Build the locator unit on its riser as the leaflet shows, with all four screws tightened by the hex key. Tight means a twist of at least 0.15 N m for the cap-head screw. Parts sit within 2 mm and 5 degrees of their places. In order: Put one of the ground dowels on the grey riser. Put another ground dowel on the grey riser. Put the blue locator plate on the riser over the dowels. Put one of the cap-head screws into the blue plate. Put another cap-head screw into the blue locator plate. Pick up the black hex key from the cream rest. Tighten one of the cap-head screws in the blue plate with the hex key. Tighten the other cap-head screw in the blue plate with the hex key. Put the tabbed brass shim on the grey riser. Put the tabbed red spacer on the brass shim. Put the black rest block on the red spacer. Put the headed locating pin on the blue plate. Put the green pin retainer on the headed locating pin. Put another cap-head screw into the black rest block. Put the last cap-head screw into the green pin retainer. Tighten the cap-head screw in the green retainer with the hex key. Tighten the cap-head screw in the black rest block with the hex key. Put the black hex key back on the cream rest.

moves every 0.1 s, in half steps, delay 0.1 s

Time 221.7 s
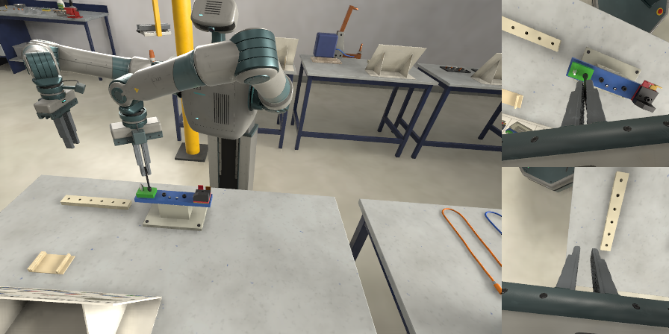C537 R356633446500600500496500400021e312579518 L427636415500600500589500546005e506540403

hold
hold
L503498501500542500500
L503498501500584500500e504534479
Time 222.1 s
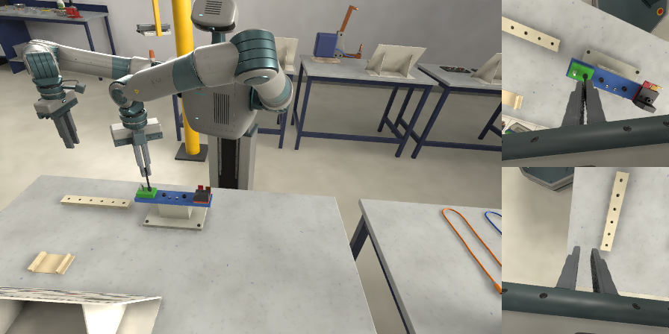C537 R356633446500600500496500400021e312579518 L427637415500600500589500546005e506540403

L503498501500620500500
L503498501500630500500
L501498502500632500500e503550472
L501498502500632500500
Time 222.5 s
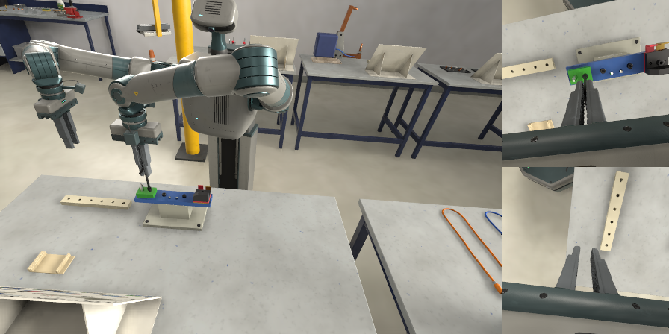C537 R356633446500600500496500400021e312579518 L427637415500600500598500482005e507546399

L501498502500632500500e501544478
L502498504501634502500
L502498504501634502500
L502498504501634502500e499542483
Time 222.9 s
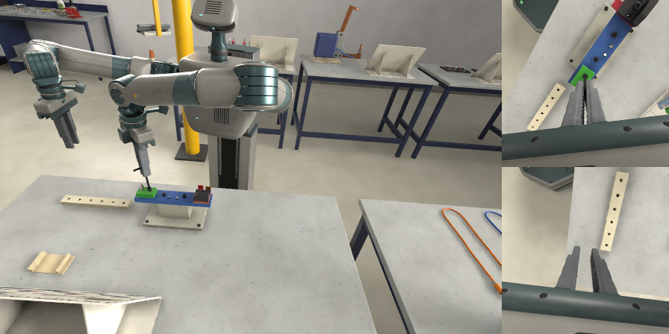C537 R356633446500600500496500400021e312579518 L427637415500600500558500419005e508554395

L502498504500634500500
L502498504500634500500
L502498504500634500500e499538487
L503500503500632500500
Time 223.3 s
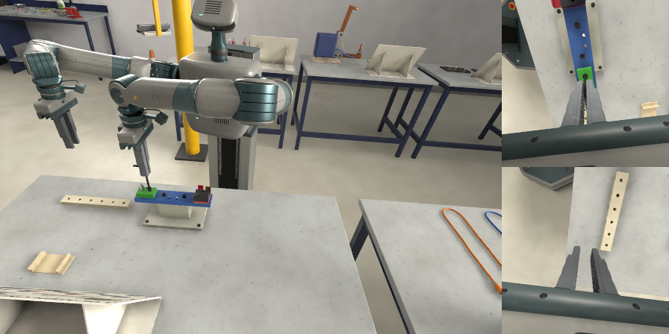C537 R356633446500600500496500400021e312579518 L427637416500600500485500401005e508561392

L503500503501632502500
L504500505501632502500
L503500503501634502500e498536490
L503500503500634500500
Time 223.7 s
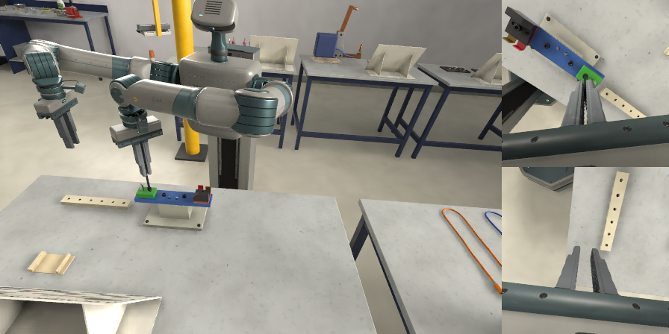C537 R356633446500600500496500400021e312579518 L427637416500600500421500439005e508567390

L503500503502634499500
L503500503500634500500e497534493
L505500502500634500500
L505500502500634500500
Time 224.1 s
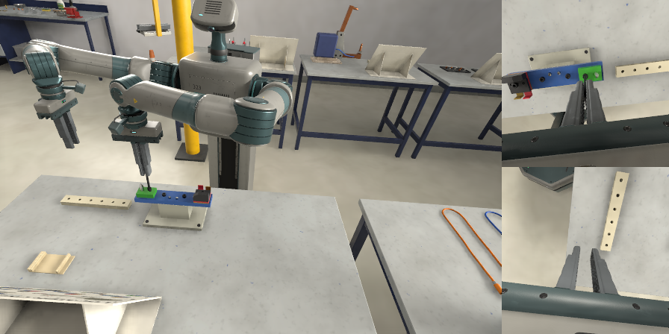C537 R356633446500600500496500400021e312579518 L427637416500600500401500512005e507572389

L505500502502634499500e498528495
L504500500502632499500
L504500500502632499500
L504500500500632500500
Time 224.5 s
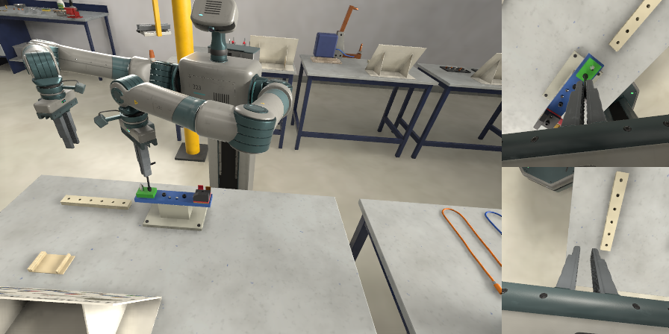C537 R356633446500600500496500400021e312579518 L427637416500600500437500578005e507576388

L503498501500626500500e495522498
L503498501500612500500
L503490501500576500500
L503482503500534500500
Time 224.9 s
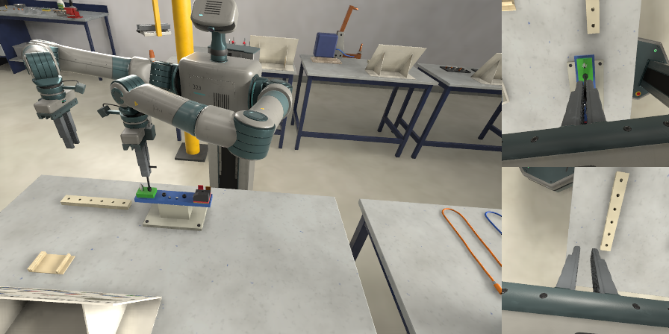C537 R356633446500600500496500400021e312579518 L427637415500600500503500600005e507580388

L503482503500478500500
L503488503500434500500
L503496503500398500500e502478504
L503498501500376500500
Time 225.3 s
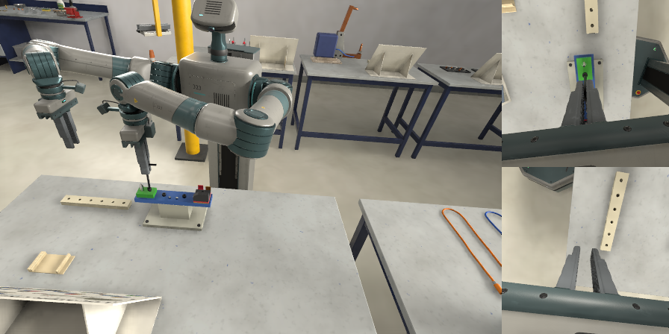C537 R356633446500600500496500400021e312579518 L427635416500600500490500600005e507579388

L503498501500366500500
L502498504500362500500
L502498504500360500500e502470505
L502498504500360500500
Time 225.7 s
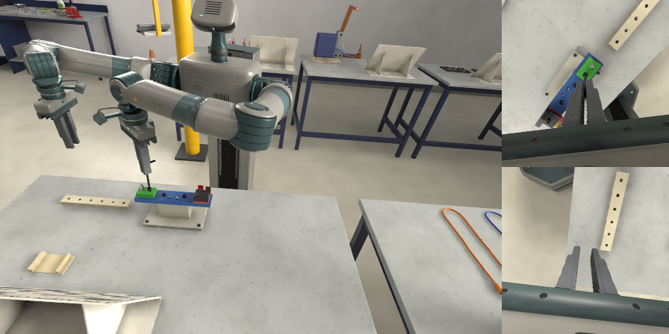C537 R356633446500600500496500400021e312579518 L427635416500600500424500565005e507575388

L501498502500360500500
L501496502500360500500
L501498502500360500500e501470508
L501496502500360500500
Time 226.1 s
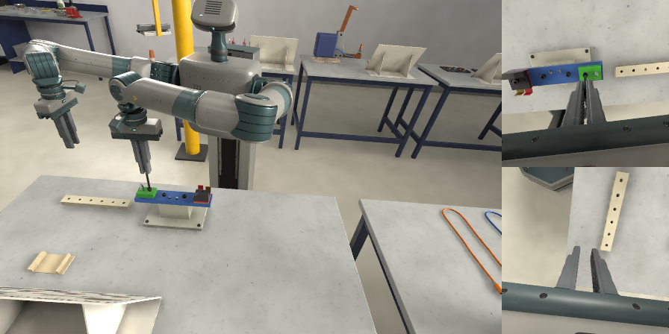C537 R356633446500600500496500400021e312579518 L427635416500600500401500489005e508570389

L503498501500360500500
L502496499500360500500e500466511
L502498499500360500500
L502498499500360500500
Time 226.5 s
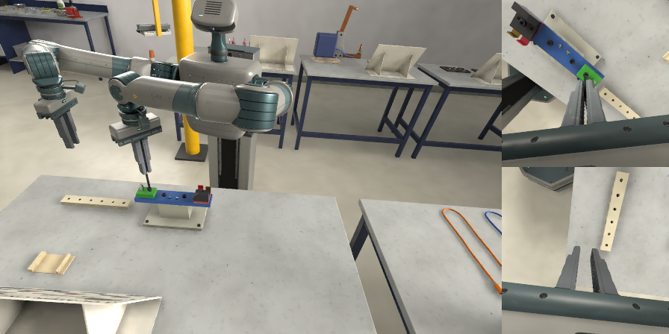C537 R356633446500600500496500400021e312579518 L427635416500600500439500421005e508564391

L503498501500360500500e497462514
L503498501500360500500
L503498501500360500500
L503498501500360500500e497458519
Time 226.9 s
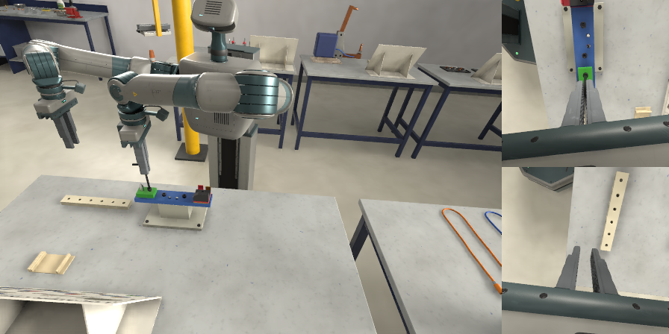C537 R356633446500600500496500400021e312579518 L427635416500600500515500401005e508557393

L502498499500360500500
L502496499500360500500
L504498500500360500500e495454524
L504498500500360500500
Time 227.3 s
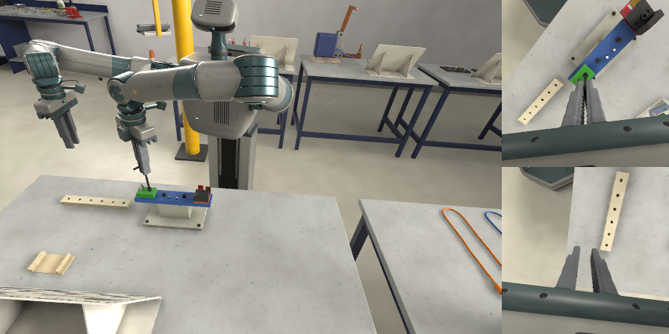C537 R356633446500600500496500400021e312579518 L427635415500600500582500443005e508550397

L504498500498360501500
L504496500498364501500e492452532
L505498502500388500500
L503498503501418502500
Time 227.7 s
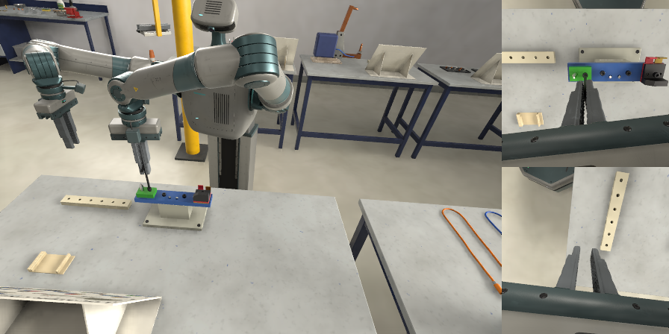C537 R356633446500600500496500400021e312579518 L427635415500600500598500519005e507542401

L503500501501452502500
L503502501
hold
hold
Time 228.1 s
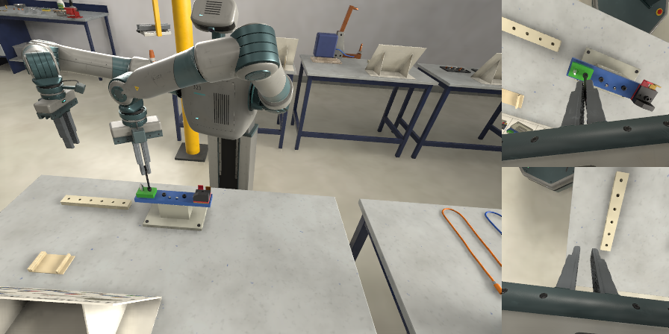C537 R356633446500600500496500400021e312579518 L427635415500600500589500546005e507538404

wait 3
L503500501
L504502500
L504506500
L503508501
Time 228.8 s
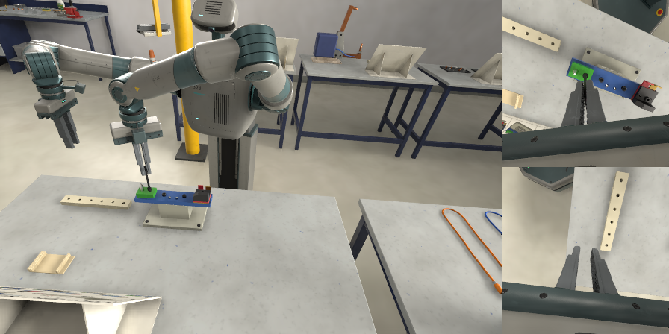C537 R356633446500600500496500400021e312579518 L427636415500600500589500546005e506538404

L503508501
hold
hold
hold
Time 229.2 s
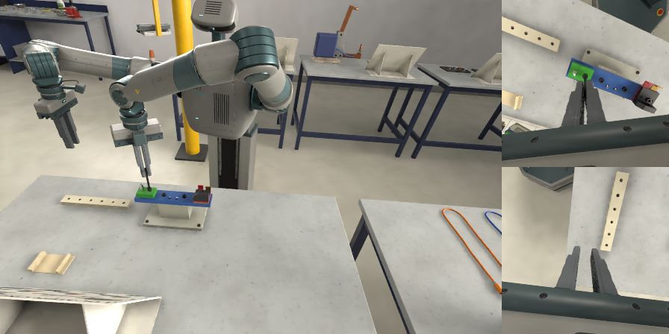C537 R356633446500600500496500400021e312579518 L427637415500600501589500546005e506539404

L503498503498542501500e496514491
L502498504498584501500
L501498502500620500500
L501498502502630499500e503554468
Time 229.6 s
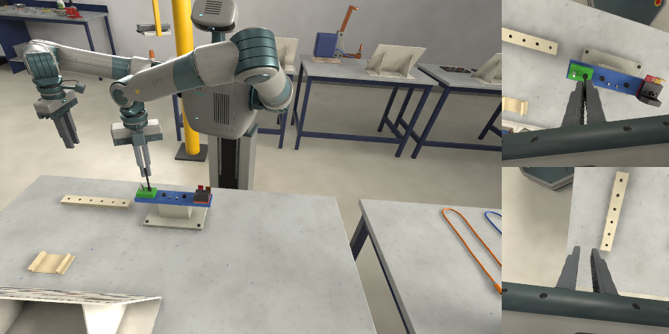C537 R356633446500600500496500400021e312579518 L427637415500600500596501529005e506540402

L501498502502632499500
L502498504500632500500
L502498504500634500500e500548476
L502498504500634500500
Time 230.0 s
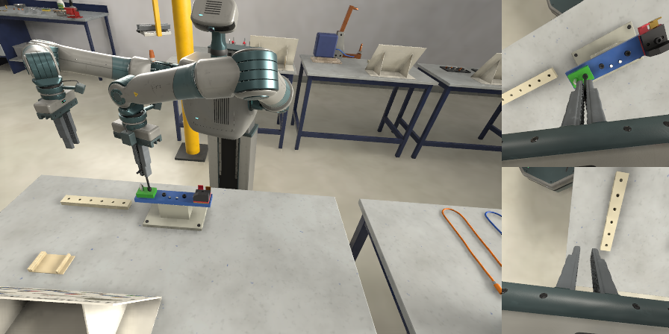C537 R356633446500600500496500400021e312579518 L427637415500600500589500455005e507549397

L502498504501634502500
L502498504501632502500e500546480
L502498504503634501500
L502498504500634500500e498540486
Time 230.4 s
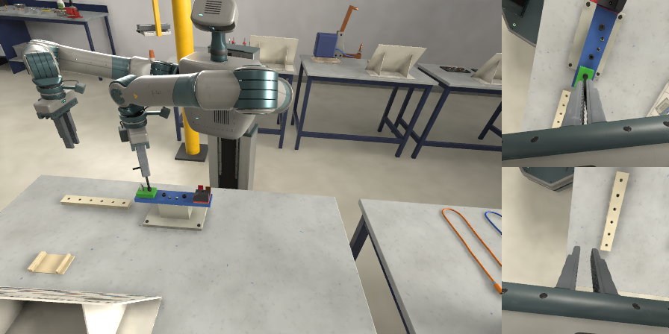C537 R356633446500600500496500400021e312579518 L427637416500600500533500405005e508556394

L502498504500634500500
L504500505500632500500e499538487
L504500505501632502500
L504500505503634501500
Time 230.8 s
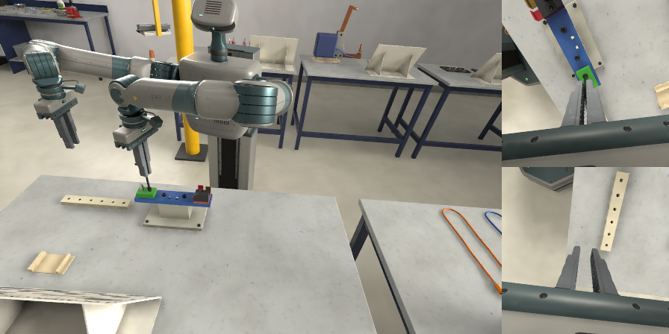C537 R356633446500600500496500400021e312579518 L427637416500600500457500409005e508562392

L503500503502634499500e498536490
L503500503502634499500
L503500503500634500500
L503500503501634502500e499532492
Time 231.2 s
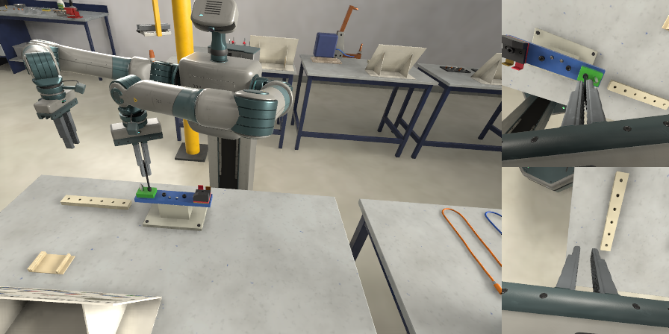C537 R356633446500600500496500400021e312579518 L427637416500600500406500465005e508568390

L505500502503634501500
L505500502502632499500
L503500503502632499500
L503500503500634500500e496528495
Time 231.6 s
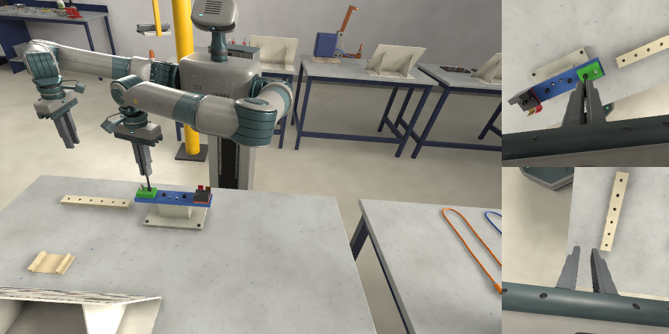C537 R356633446500600500496500400021e312579518 L427637416500600500408500540005e508573389

L503500503502634499500
L504498500502632499500
L504498500502624499500
L504498500502610499500e498524496
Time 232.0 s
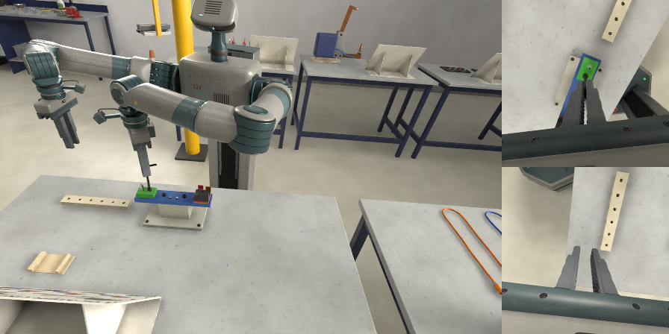C537 R356633446500600500496500400021e312579518 L427637416500600500462500593005e507577388

L503490501500576500500
L503484503500534500500
L503482503500480500500
L503488503500434500500
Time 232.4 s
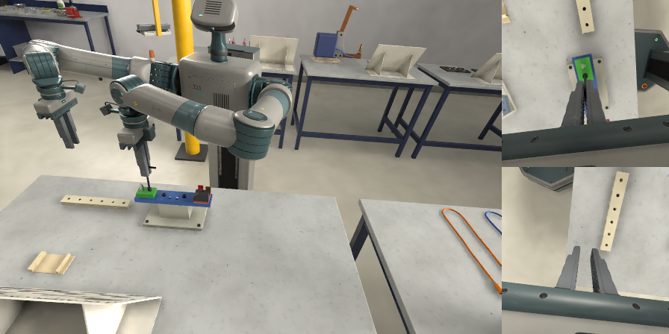C537 R356633446500600500496500400021e312579518 L427636415500600500511500599005e507579388

L503494501500398500500e503478503
L503498501500376500500
L503498503500366500500
L502498504500362500500e502472505
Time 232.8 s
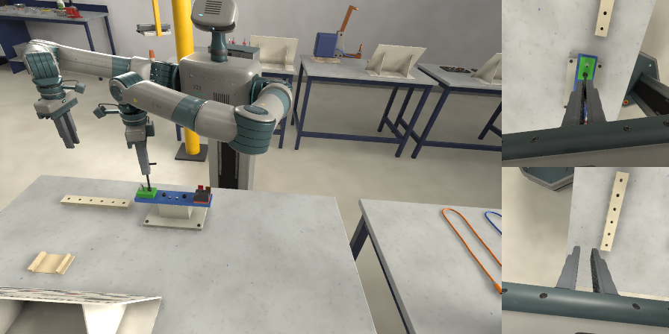C537 R356633446500600500496500400021e312579518 L427635416500600500464500593005e507576388

L502496504498360501500
L501498502500360500500
L501498502500360500500e503468507
L501498502500360500500
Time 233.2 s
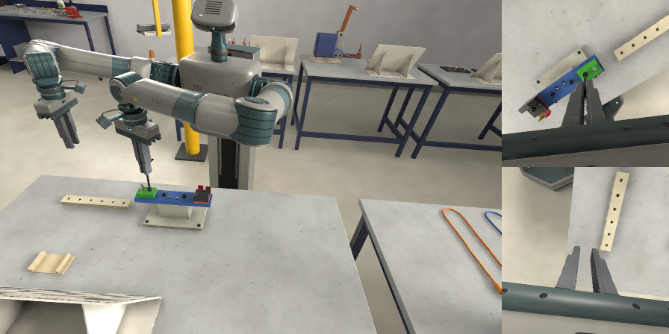C537 R356633446500600500496500400021e312579518 L427635416500600500408500539005e508571389

L503498501500360500500
L503498501500360500500
L503498501500360500500e502466510
L503498501500360500500
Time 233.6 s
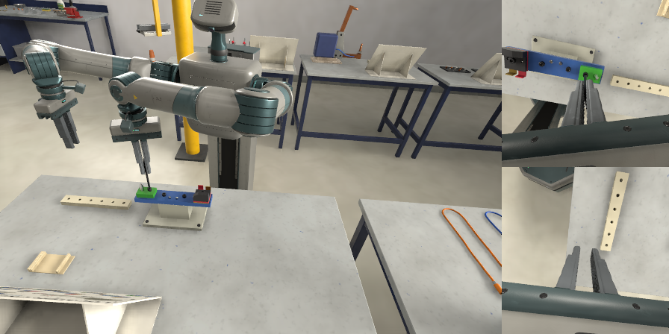C537 R356633446500600500496500400021e312579518 L427635416500600500408500460005e508566390

L501496502500360500500
L500496500500360500500e497464514
L502498499500360500500
L502498499500360500500
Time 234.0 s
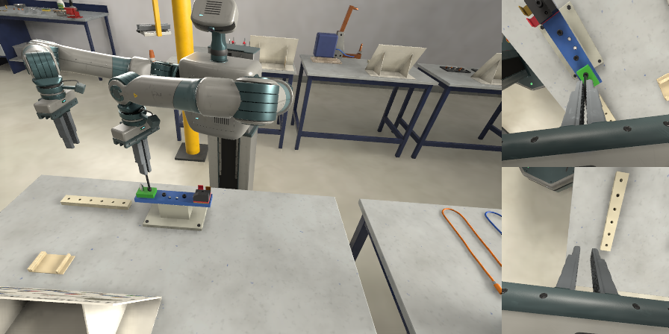C537 R356633446500600500496500400021e312579518 L427635416500600500466500406005e508560393

L503498501500360500500e497458519
L503498501500360500500
L503496501500360500500
L504498500500360500500e495454524
